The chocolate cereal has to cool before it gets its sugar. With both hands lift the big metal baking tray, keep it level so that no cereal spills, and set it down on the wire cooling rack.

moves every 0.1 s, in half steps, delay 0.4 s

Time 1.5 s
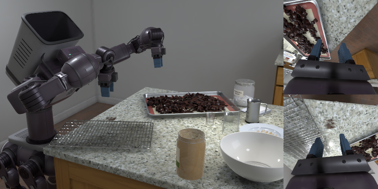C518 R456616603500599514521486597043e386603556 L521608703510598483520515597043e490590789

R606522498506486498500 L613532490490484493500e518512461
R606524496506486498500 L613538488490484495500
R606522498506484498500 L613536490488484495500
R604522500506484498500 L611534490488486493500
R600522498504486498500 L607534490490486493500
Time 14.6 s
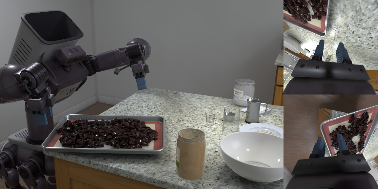C518 R404611520500596527509473596038e338596554 L495610606521591465507534594037e489587707

done
